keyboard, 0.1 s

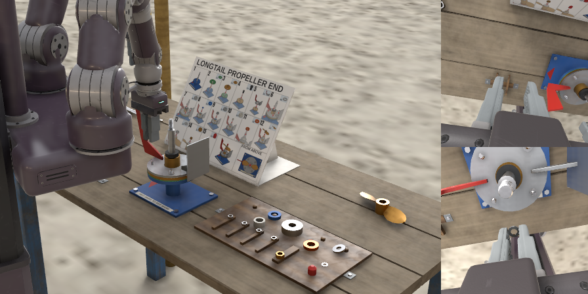R -184 749 1690, 1 100 0, 70 -1 -71, 14. L -243 638 1974, 0 100 0, 71 0 -71, 30. Base. Camera 945, 0 42 91, 100 0 0

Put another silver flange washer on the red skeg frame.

R> a1 f17 w10 x14
